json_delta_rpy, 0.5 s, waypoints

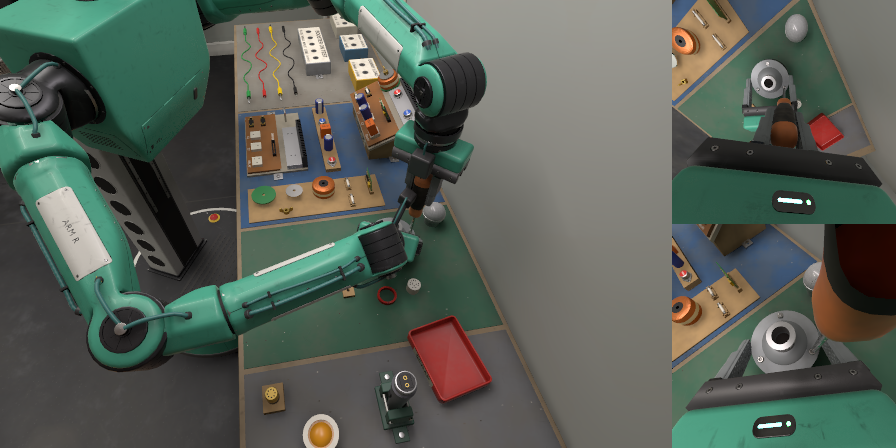R 674 -86 852, 2 70 -71, 100 -3 0, 98. L 709 -104 1014, 0 1 -100, 96 -28 0, 29. Base. Camera 709 -579 1497, -19 59 -78, 95 32 0

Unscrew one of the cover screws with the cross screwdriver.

{"right": {"position": {"x": 0.6, "y": 0.1, "z": -0.1}, "rotation": {"roll": 0.1, "pitch": 0.1, "yaw": -0.1}, "grip": 0.80}, "left": {"position": {"x": 0.9, "y": -0.4, "z": -0.1}, "rotation": {"roll": -0.4, "pitch": 0.6, "yaw": -67.4}, "grip": 0.00}, "base": {"forward": -0.1, "left": 0.0, "turn_left": 0.0}}
